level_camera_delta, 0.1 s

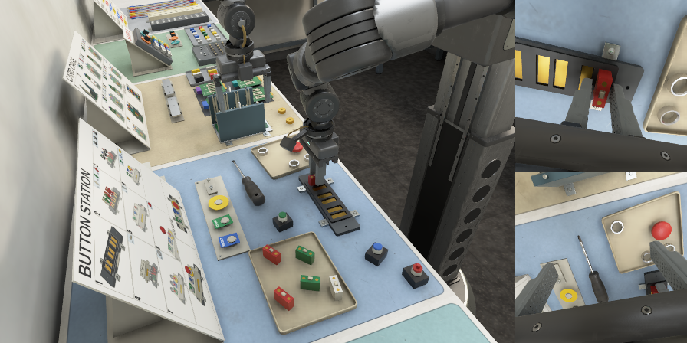R -67 446 849, 0 100 0, 95 0 31, 110. L 101 583 698, 0 100 0, -31 0 95, 22. Base. Camera 617, -5 62 78, 100 8 0

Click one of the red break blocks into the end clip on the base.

R500500500 L500500500500500500501
